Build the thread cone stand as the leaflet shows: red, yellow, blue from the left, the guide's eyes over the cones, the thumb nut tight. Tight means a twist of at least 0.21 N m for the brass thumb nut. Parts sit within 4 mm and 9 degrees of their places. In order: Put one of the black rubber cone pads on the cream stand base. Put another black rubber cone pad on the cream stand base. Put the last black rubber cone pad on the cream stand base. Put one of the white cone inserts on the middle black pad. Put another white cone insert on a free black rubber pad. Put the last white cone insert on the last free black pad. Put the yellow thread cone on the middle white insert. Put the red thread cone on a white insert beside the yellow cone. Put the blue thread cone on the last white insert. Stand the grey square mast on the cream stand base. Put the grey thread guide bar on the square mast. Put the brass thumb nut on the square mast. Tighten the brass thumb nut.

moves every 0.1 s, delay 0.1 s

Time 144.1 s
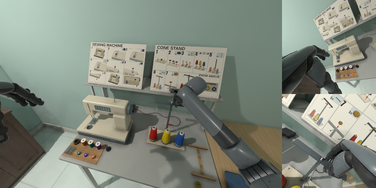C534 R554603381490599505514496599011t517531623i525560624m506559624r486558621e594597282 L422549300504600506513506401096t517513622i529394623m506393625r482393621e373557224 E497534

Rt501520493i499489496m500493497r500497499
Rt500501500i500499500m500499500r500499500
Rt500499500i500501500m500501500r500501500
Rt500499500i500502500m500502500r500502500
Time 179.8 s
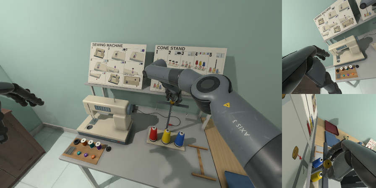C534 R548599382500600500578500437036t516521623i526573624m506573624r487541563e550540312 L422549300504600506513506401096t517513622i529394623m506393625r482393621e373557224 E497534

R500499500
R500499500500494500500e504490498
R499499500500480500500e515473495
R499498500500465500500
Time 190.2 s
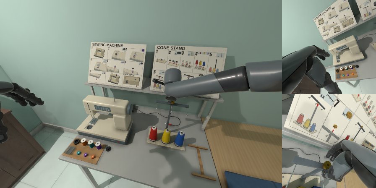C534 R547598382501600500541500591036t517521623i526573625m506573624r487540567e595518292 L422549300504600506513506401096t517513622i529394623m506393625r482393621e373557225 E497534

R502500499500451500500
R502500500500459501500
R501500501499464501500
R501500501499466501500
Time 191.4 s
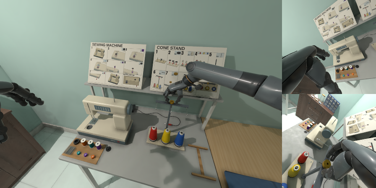C534 R548599382500600501400500503036t517520623i526573624m506573624r487540567e596543300 L422549300504600506513506401096t517513622i529394623m506393625r482393621e372557225 E497534

R499502499499459500500
R500501499499475499500
hold
hold
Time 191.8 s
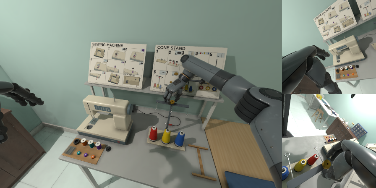C534 R548599382499600500407499464036t517520623i526573624m506573624r487540567e582547307 L422549300504600506513506401096t517513622i529394623m506393625r482393621e373557224 E497534

hold
hold
hold
hold
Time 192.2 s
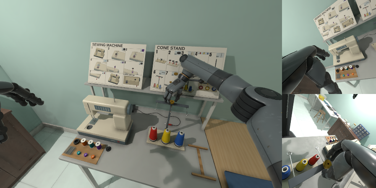C534 R548599382500600500406500465036t517520623i526573624m506573624r487540567e581546308 L422549300504600506513506401096t517513622i529394623m506393625r482393621e373557225 E497534

R500501500
hold
hold
hold
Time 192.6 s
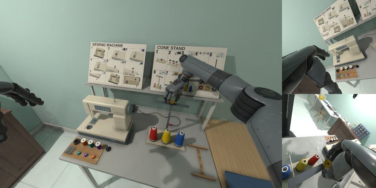C534 R548599382500600500406500465036t517520623i526573624m506573624r487540567e581547308 L422549300504600506513506401096t517513622i529394623m506393625r482393621e373557225 E497534

hold
Rt500504500i500496500m500496500
Rt500510500i499490500m500490500
R500499500t500506500i499494500m500495500
Rt500505500i500498500r500500499
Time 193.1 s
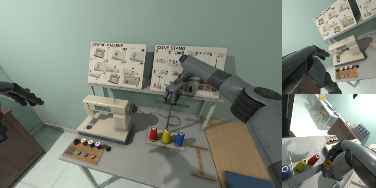C534 R548599382500600500406500465023t517527623i525567625m506566624r487540567e581547308 L422549300504600506513506401096t517513622i529394623m506393625r482393621e373557225 E497534

Rt501511498i500496499m500497499r500500497
Rt501513497i500494498m500495498
R500500500500507500500t501508498m500496499r500500497
R500500500500521500500t501509497i499493498m500496498r500500497e530494485
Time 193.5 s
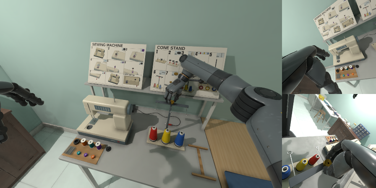C534 R548599382500600500406500466020t517530623i525567624m506566624r487540564e583546307 L422549300504600506513506401096t517513622i529394623m506393625r482393621e373557224 E497534

R501499499500536500500i500494498r500500497
R501499498501547500500t502512496i499494498m500495498r500500497
R501500498501551500500t502514496i499493498r500500497e543480465
R500499499501549500500t502516495i499492498m500494498
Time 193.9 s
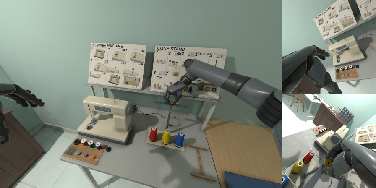C534 R548600382501600500405501530020t517530623i525566624m506566623r487541560e601541295 L422549300504600506513506401096t517513622i529394623m506393625r482393621e372558224 E497534

R499499500501545500500r500501498e518473476
R498499500501541501500i499491498m500493498
R499499500501538501500r500501499
R500499500501537500500
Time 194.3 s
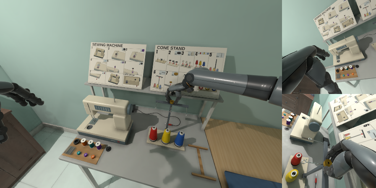C534 R548600382501600499434501575019t516530623i525566624m506565623r487541558e607531287 L422549300504600506513506401096t517513622i529394623m506393625r482393621e373557224 E497534

R500499501502537500500r500501499e498488497
R499499501502538500500
R498499501501540500500
R498499501501547500500e485497514
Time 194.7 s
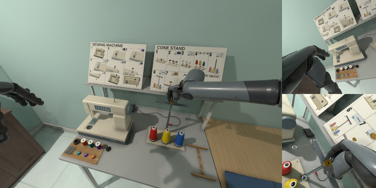C534 R548600382500600500484500599019t516530623i525566624m506565624r486542557e605528288 L422549300504600506513506401096t517513622i529394623m506393625r482393621e372557225 E497534

R499499501501552500500
R499499502501554500500
R500499502500555500500e462499528
R499499501500555500500
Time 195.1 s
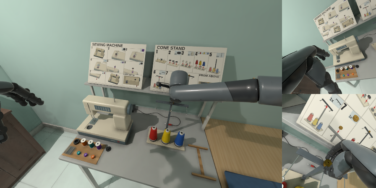C534 R548600382499600500564500577019t516530623i525566624m506565624r486542557e593528298 L422549300504600506513506401096t517513622i529394623m506393625r482393621e373557225 E497534

R499499500500555499500
R500499500499555499500e453510524
R500499500499554500500t504516495m500492497
R500499499499554500500e451515517
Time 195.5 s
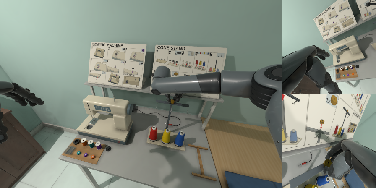C534 R548600383500600501599500517019t516530623i525566624m506565624r486542557e575532308 L422549300504600506513506401096t517513622i529394623m506393625r482393621e373557224 E497534

R500500498499553500500e445512513
R499500498499546500500e445511508
R498499499500537500500
R499498499500522500500
